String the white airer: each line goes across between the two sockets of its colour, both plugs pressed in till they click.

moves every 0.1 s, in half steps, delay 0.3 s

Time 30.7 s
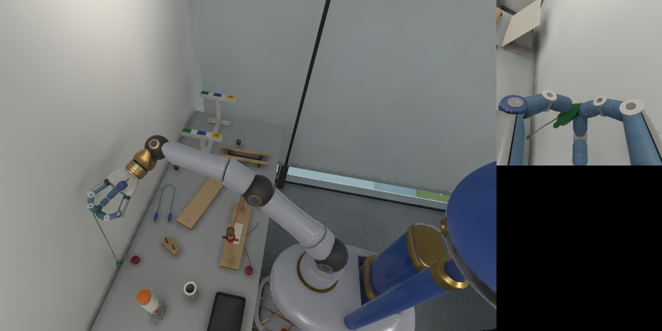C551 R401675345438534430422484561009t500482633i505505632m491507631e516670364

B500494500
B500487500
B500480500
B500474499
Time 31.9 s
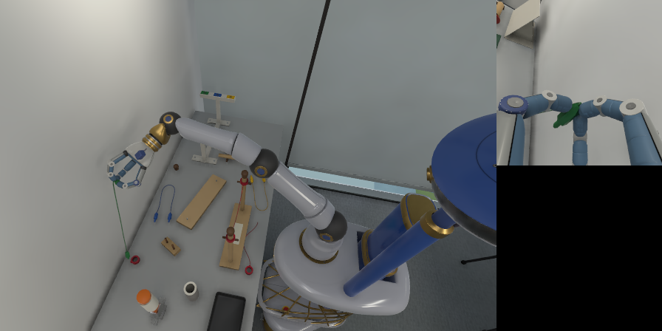C551 R407675375437534430423484561009t500482633i505505632m491507631e521670390

B499440499
B499440499
B500440499
B500443500
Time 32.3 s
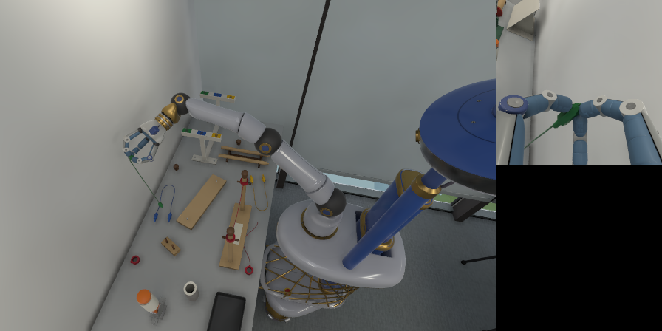C551 R412675400437534430423484562009t500482633i505505632m491507631e526670415

B500445500
B499447499
B499451499
B500455499
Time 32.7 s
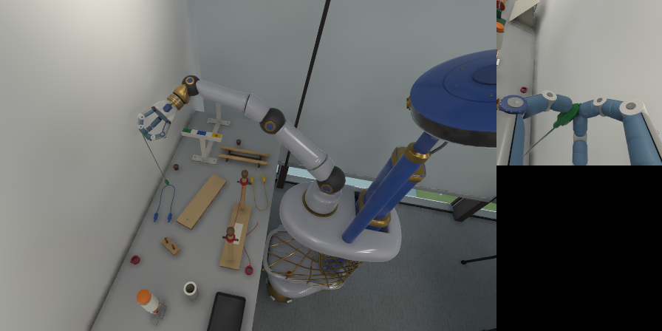C551 R417675426437534430423484562009t500482633i505505632m491507631e532670441

B500460499
B500465499
B500471500
B500477500
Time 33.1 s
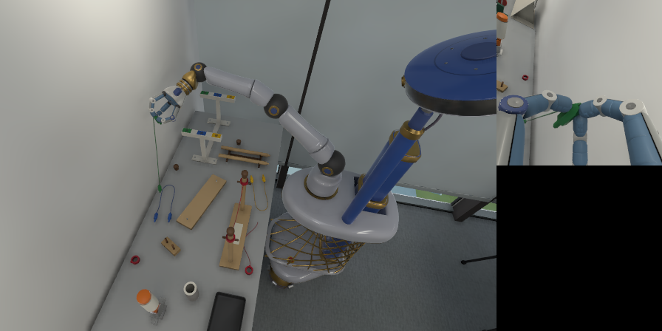C551 R422675447437534431423484562009t500482633i505505632m491507631e536670463

B500485500
B500491500
hold
hold
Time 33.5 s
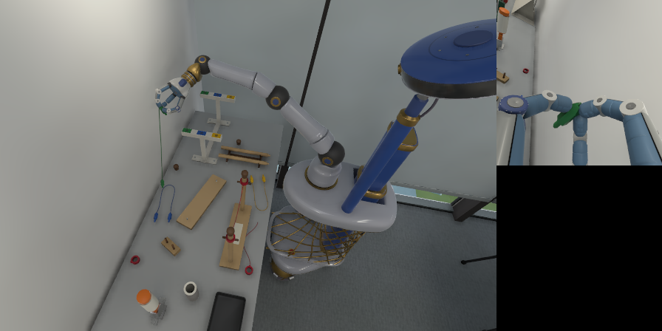C551 R424675460437534431423484562009t500482633i505505632m491507631e539670476

hold
hold
hold
hold
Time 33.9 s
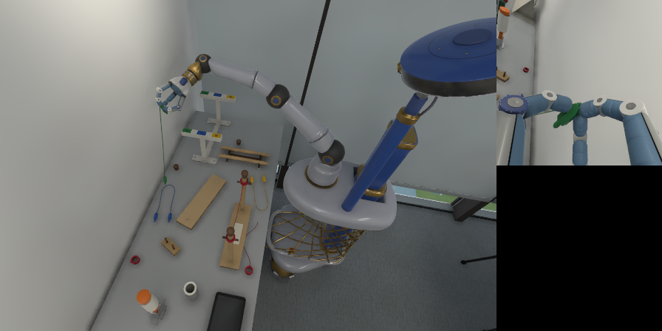C551 R424675460437534431423484562009t500482633i505505632m491507631e539670478

hold
hold
hold
hold
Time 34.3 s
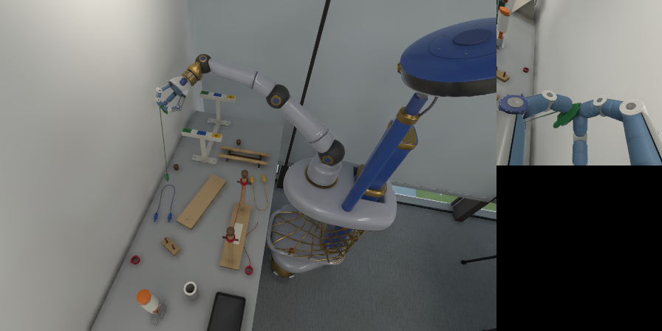C551 R424675461437534431423484562009t500482633i505505632m491507631e539670478

hold
hold
hold
hold
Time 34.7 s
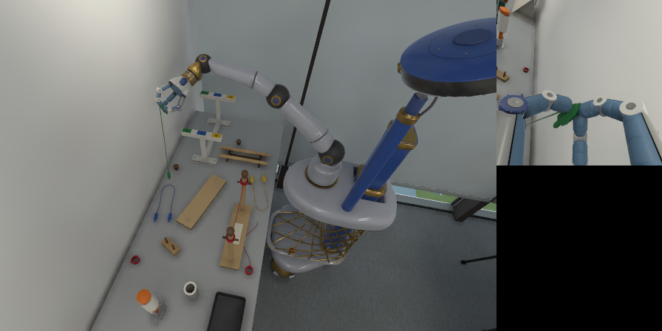C551 R424675461437534431423484562009t500482633i505505632m491507631e539670478

hold
hold
hold
hold
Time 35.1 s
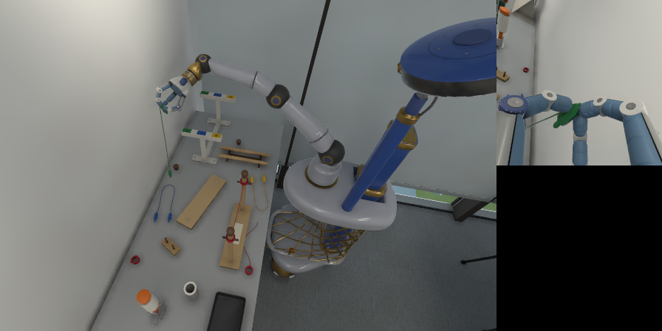C551 R424675461437534431423484562009t500482633i505505632m491507631e539670478

hold
hold
hold
hold
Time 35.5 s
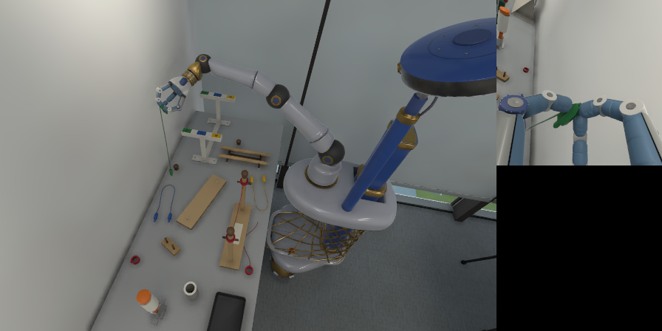C551 R424675461437534431423484562009t500482633i505505632m491507631e539670478

hold
hold
hold
hold
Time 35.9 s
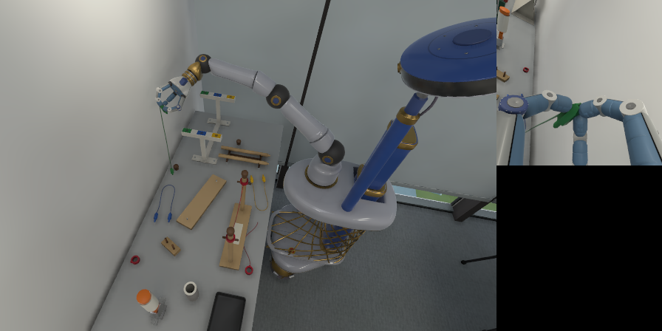C551 R424675461437534431423484562009t500482633i505505632m491507631e539670478

hold
hold
hold
hold
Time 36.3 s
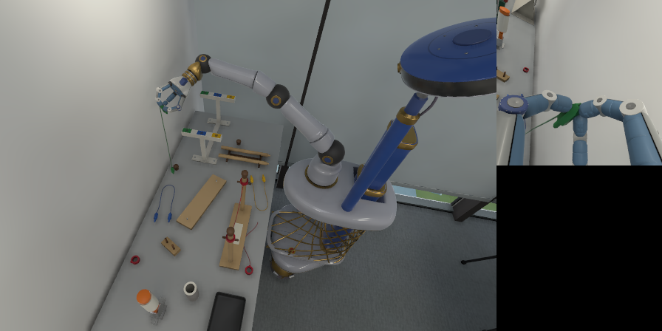C551 R424675461437534431423484562009t500482633i505505632m491507631e539670478

hold
hold
hold
hold
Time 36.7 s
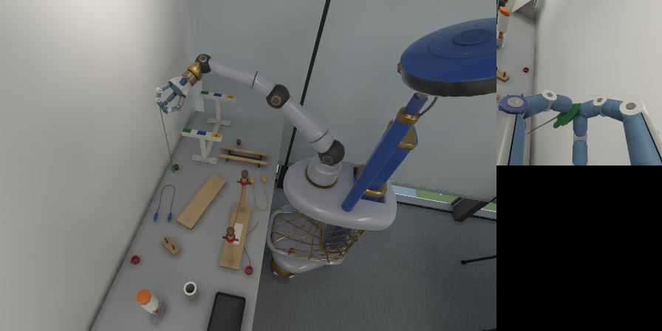C551 R424675461437534431423484562009t500482633i505505632m491507631e539670478

hold
hold
hold
hold
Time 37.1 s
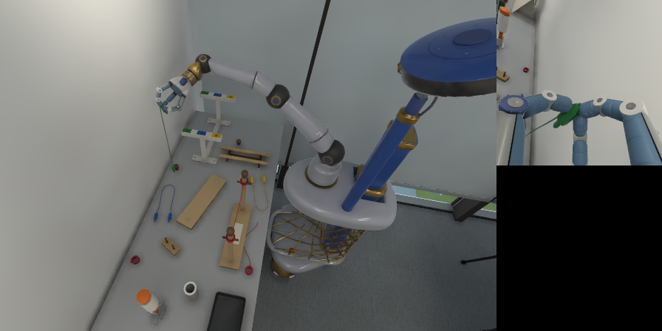C551 R424675461437534431423484562009t500482633i505505632m491507631e539670478

hold
hold
hold
hold
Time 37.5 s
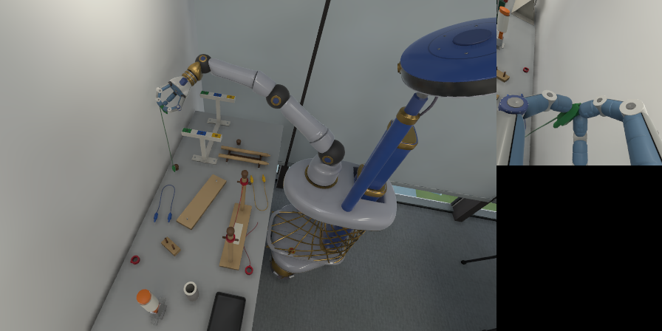C551 R424675461437534431423484562009t500482633i505505632m491507631e539670478

hold
hold
hold
hold
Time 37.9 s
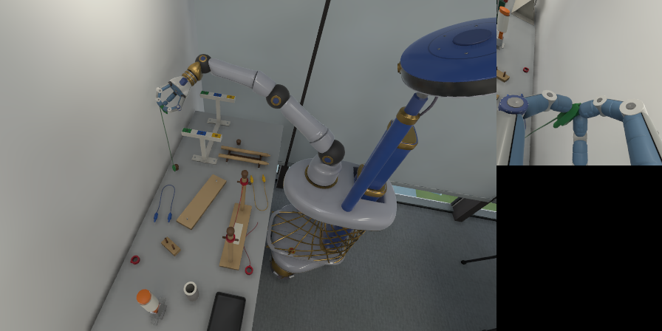C551 R424675461437534431423484562009t500482633i505505632m491507631e539670478

hold
hold
hold
hold
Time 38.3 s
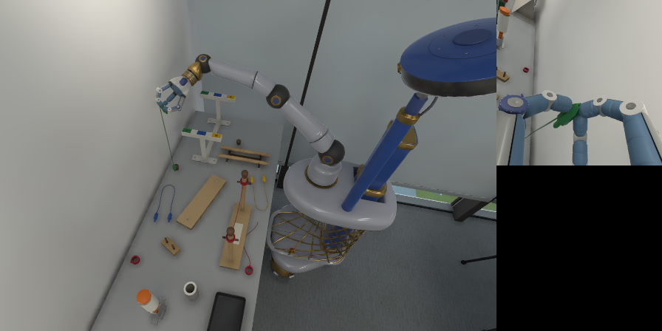C551 R424675461437534431423484562009t500482633i505505632m491507631e539670478

R501500497
R507502488500498500500t500506497i496495496m503497498
R513508476502494499500
R523520460505488496500t500505497i497496497
